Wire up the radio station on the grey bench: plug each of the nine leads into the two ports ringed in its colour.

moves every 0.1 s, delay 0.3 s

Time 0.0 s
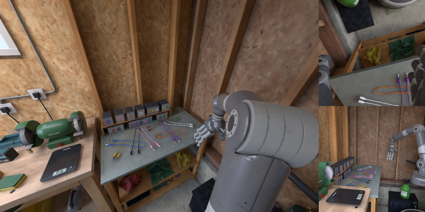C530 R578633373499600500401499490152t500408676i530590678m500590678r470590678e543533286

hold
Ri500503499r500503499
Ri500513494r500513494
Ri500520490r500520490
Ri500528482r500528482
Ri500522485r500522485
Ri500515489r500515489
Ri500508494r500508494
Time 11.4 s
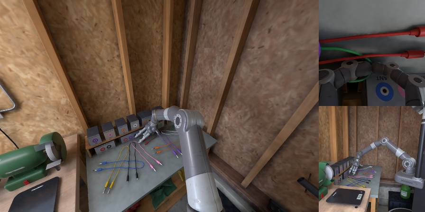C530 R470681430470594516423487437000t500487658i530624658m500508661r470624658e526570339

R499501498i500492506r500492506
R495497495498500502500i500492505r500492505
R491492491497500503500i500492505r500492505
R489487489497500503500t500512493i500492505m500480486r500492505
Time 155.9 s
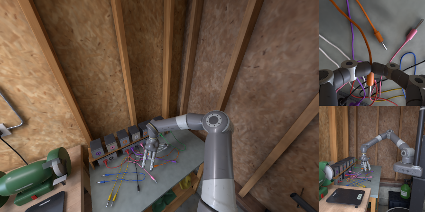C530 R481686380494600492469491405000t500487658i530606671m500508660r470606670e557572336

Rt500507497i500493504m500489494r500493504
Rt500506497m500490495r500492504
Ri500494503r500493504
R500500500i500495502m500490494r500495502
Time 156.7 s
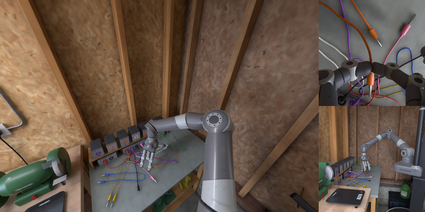C530 R479685379494599492465490407000t500487658i530597675m500508660r470596676e556570335

R449487504500522498500t500509495m500486491e462503509
R449486504499522498500t500510494m500484490e459504507
R449486504499522498500t500511493m500482488e459505505
R453487503499521498500t500513492m500480487
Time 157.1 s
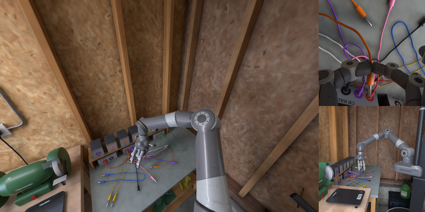C530 R465681379494600492446490416000t500487658i530595676m500508660r470594676e545570338

R462491504499516499500m500479486
R475497509500508500500
R488502511501503500500
R496502506m500480486
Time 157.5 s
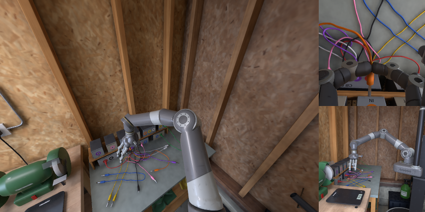C530 R440674381496600491419491442000t500487658i530595676m500508661r470594676e526572341

R500500501500500501500t500509495i500498501m500485491r500499501
Rt500506496m500489494r500498501
R500500500i500499500r500499501
hold
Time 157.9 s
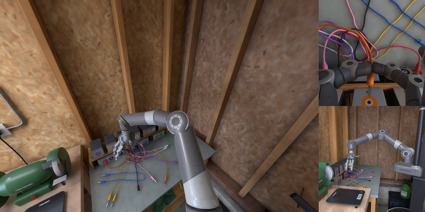C530 R435675385496600492416492447000t500487658i530594676m500508661r470594676e519575342

Ri500501499r500501500
hold
R499500503t500506497m500491495
R496499508501500500500t500505497i500501500
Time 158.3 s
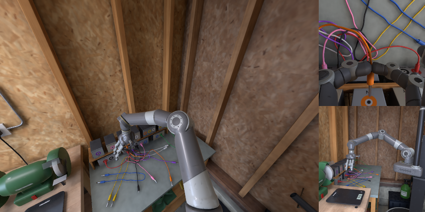C530 R435675385495600492416491446000t500487658i530593677m500508661r470594677e519575342

R494500510m500492495
R495501508m500493496
R496502506500500501500t500504498
R497502504501500501500r500501499
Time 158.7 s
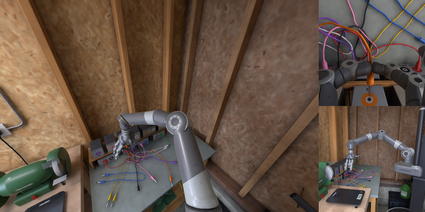C530 R434675387495600493416492446000t500487658i530594676m500508661r470594677e518576342

R498500503502500501500i500501499r500502499
R498497502503499502500i500502499
R499496502503499502500i500503499m500494496r500503499
R500495501503499502500i500503499
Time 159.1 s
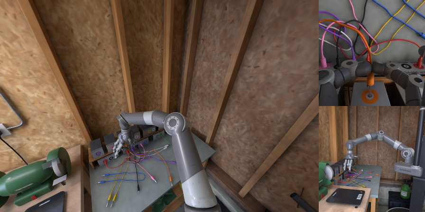C530 R432676389494600493416491446000t500487658i530595676m500508661r470594676e516578343

R500495501504499503500i500502499r500502499
R500494501504499503500
R500496501503499502500i500501499r500501499
hold
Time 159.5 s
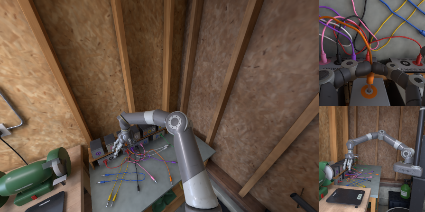C530 R432674390491600498417491445000t500487659i530598675m500509661r470598675e518576342

hold
R500499500
Ri500501500r500501500
hold
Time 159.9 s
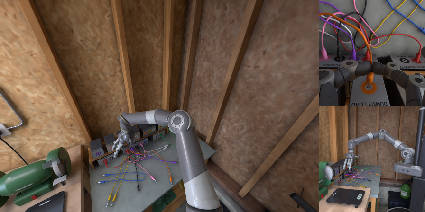C530 R432673391489599501418492443000t500487659i530598674m500509661r470598674e520574341

hold
R499500502503499502500
R497500504505497504500
R496499506505497504500m500493496
R495499508504498503500t500506497i500498501m500492496r500498501
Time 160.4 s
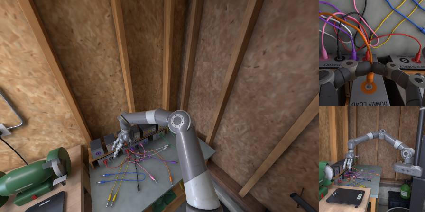C530 R432673391489599501418491443000t500487659i530600674m500509661r470600674e520574341

R495499509t500506496i500497501m500491495r500497501
R494499511t500507495i500496502m500490494r500496501
R492499513t500508495m500489494r500497501
R493499511i500498501m500488493
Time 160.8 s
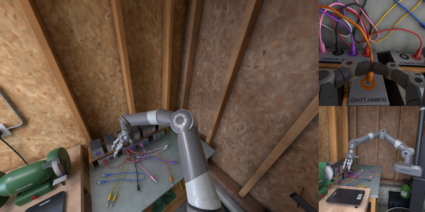C530 R430673393484598507420491440000t500486659i530599674m500509661r470599674e522573341

R495498507r500499501
R496499507502499501500
R497499505i500499500
R498500502e503502502
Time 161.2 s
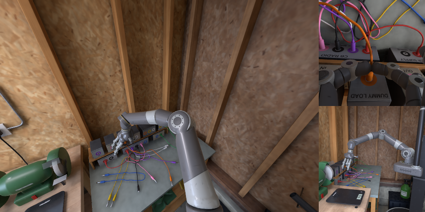C530 R428673395484598507420491440000t500486659i530596676m500509661r470596676e520575342

R499500501
R500500500
hold
R500501500
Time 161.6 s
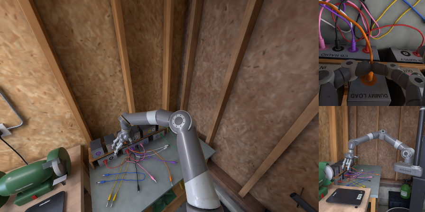C530 R429673395483598508421491440000t500486659i530594676m500509661r470595676e522575342

Rm500489494
Rm500488493
Rt500507495i500501500m500490494
Rt500503496i500509496m500495496r500509496
Rt500497498i500517491m500504499r500517491
R500500500t500493499i500522486m500509500r500528482
Rt500493499i500516490m500510500
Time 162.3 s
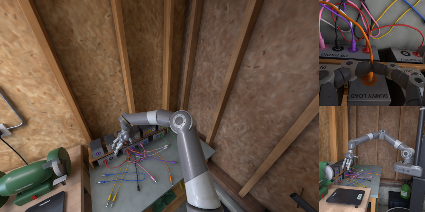C530 R429673395483598508421491440000t500486659i530594676m500509661r470595676e522575342

Rt500494500i500514490m500508501r500514489
Rt500497500i500509493m500503500
Rt500499500i500506495r500503497
R501498498
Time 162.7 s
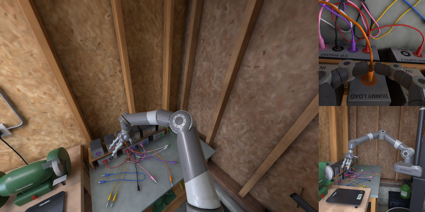C530 R429673395483598508421491439011t500482658i530615665m500515660r470620662e522575342

R506491491500501500500
R511484484500504500500r500503497
R514485479499514500500
R515492476498524500500
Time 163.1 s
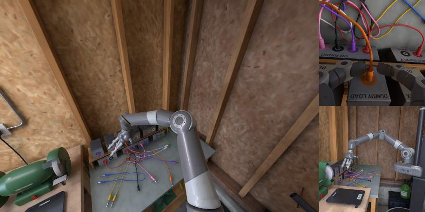C530 R429673395483598508421491439016t500479657i530623658m500518660r470624658e522575342

R514497477499529500500
R514499477499531500500
R514499477498531500500
R514499477498531500500e497482482
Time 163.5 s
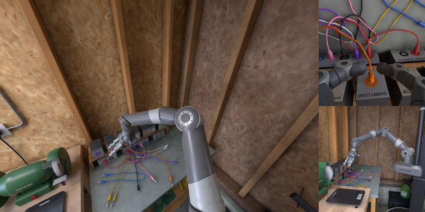C530 R434667386485598511410491457017t500479658i530624657m500518660r470622659e527565335

R513499477498531500500e497483482
R513500477499531500500e495484481
R513501477499531500500
R513501477498531501500
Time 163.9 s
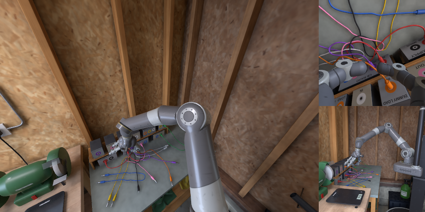C530 R441667376491598515401490504017t500479658i530624657m500518660r470622659e526555326

R513501477499531501500
R514502477499531500500
R513503476499531501500
R512504477499531501500
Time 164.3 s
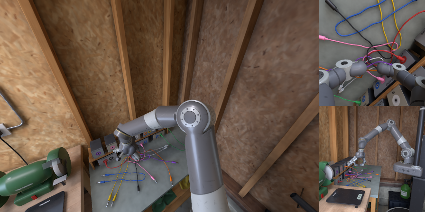C530 R447667366498599516414490551017t500479658i530624657m500518660r470622659e524548317

R512505477499531501500
R512507477499531501500e497495490
R512509478499531501500
R511510479499531501500
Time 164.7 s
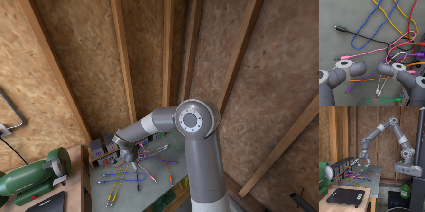C530 R453669355504599515449489585017t500479658i530624657m500518660r470622659e521542308

R509513480500531501500
R508517482500531501500
R505521486500531501500
R503524491500531501500
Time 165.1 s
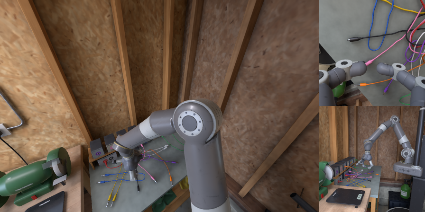C530 R458672345509599511495490599017t500479658i530624657m500518660r470622659e519540304

R499525496500531501500
R497526500500531501500e487514519
R496525504501530501500e487515520
R495523506501528501500
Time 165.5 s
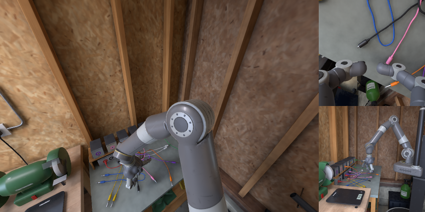C530 R461682338512599506542489590017t500479658i530624657m500518660r470622659e514542305

R495518506501523501500
R497512504501516501500
R499505502501508500500
R500501501500502500500
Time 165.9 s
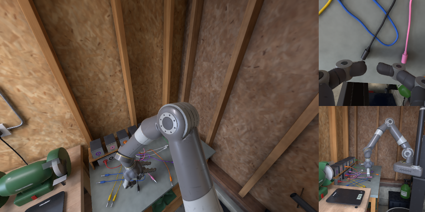C530 R459693339513599501579490561017t500479658i530624657m500518660r470622659e508548314

hold
hold
R501510499500508500500
R502520498500515500500
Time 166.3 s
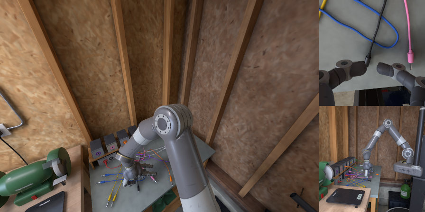C530 R458696341513599499587489548017t500479658i530624657m500518660r470622659e506551316

R501524499500515500500
R501522499500511500500
R501518499
R500512499500501501500t500504500m500496500r500502498
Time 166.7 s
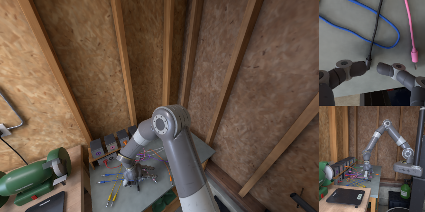C530 R458699341512599498591489540017t500479658i530624657m500518660r470622659e504553318

R501506500t500505500m500495500
R501501500m500495500
Rt500504500m500495500
Rm500495500
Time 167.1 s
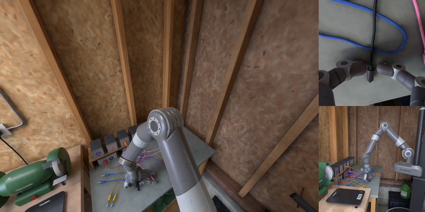C530 R459709340512599496595490528016t500479658i530624657m500518660r470622659e500557321

Rt500503500m500495500
Rt500503500m500498500
Rt500502498i500498502m500495496r500502498
Rt500506496i500494505m500488492r500498501
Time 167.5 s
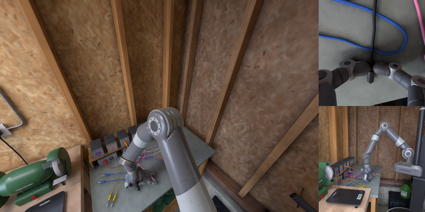C530 R459709340511599496595490528005t500484657i530624657m500512660r470621660e500557321

Rt500510493i500493506m500482488r500495504
Rt500511494i500493506m500482490r500493506
Rt500510494i500492506m500484491r500495504
R500499500t500508496i500492506m500488494
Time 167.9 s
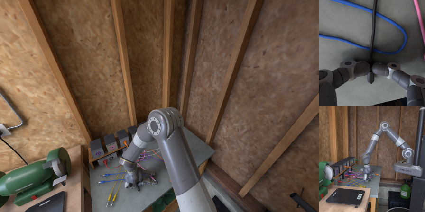C530 R459709340511599496595490528001t500485657i530623659m500510659r470620661e500557321

R500491500t500506497i500495504m500491496r500499500
R500483500501499500500t500504499i500497502m500495498r500502499e509491493
R499478499501493499500t500503499i500501499m500496498r500505496
R498476499500487499500t500503499i500505496r500508494
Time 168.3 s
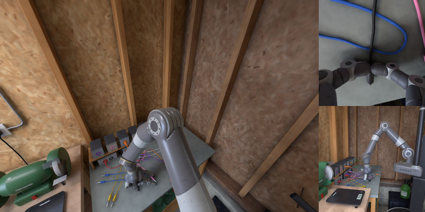C530 R459709340511599496595490528000t500486657i530613666m500508659r470612668e500557321

R497479500500483500500i500503497m500495497
R497482499501481500500t500504498i500500499m500493497
R497483499501480499500
R497483499501480499500t500505498i500498502m500492496
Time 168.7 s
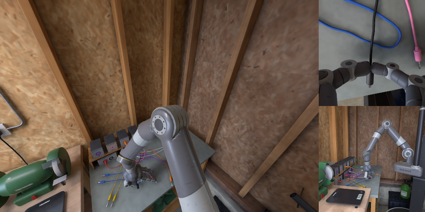C530 R458700340512599498592489538000t500486658i530612667m500508660r470612668e504552317

R498483499501481500500t500506497i500498502m500491495r500502498
R498483499500481500500
R497485499500483500500t500507496i500497502m500489493r500501499
R497488499501486500500
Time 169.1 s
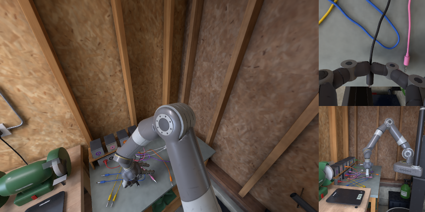C530 R457692340512599504576488564000t500486658i530613666m500508660r470615665e507548312

R499493499500492500500t500508496i500497502m500488493r500503498
hold
R500500501500500500500t500509495i500496502m500486492r500502498
hold
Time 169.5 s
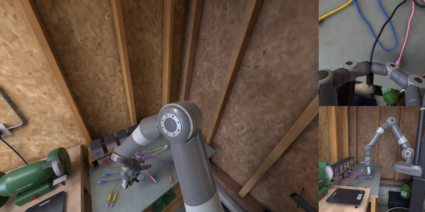C530 R456685339510599508557487581000t500486658i530610668m500508660r470612668e510544307

Rt500510494i500496502m500484490r500499501
R497496499500495500500i500497502r500495503
R492490497501485500500t500511494i500496502m500483489r500493504e505497497
R486485498501476500500t500511493i500496502r500496503
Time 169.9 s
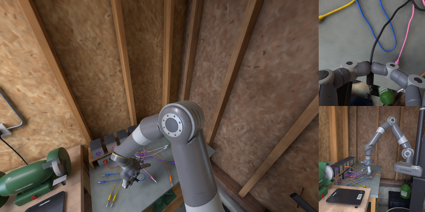C530 R456685339510599508555488583000t500487658i530607670m500508660r470613666e510544307

R481484503501471500500t500512493i500496502m500482488r500494503
R477486507501469500500i500497502m500481487r500494503
R475488510501468501500t500513492i500497502m500480487r500497502
R474491511501468501500i500497502m500479486r500495503
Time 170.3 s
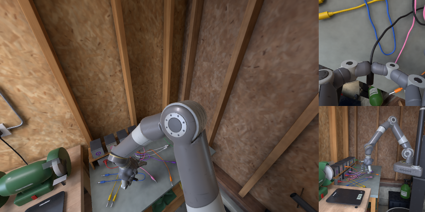C530 R452681339508599511536487592000t500487658i530602673m500508661r470608670e512543306

R474494513501468501500i500497501r500494503
R474497513501468501500i500497501r500497501
R475499514501468502500r500498501e503514522
R476502515500468502500i500499501r500497501
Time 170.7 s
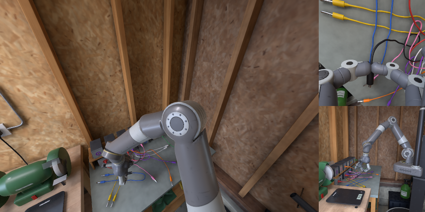C530 R441675343501599515488485598000t500487658i530598675m500508661r470604672e512544308

R477505516500468501500
R477509516500468501500
R477511515500468502500
R480514515500468502500
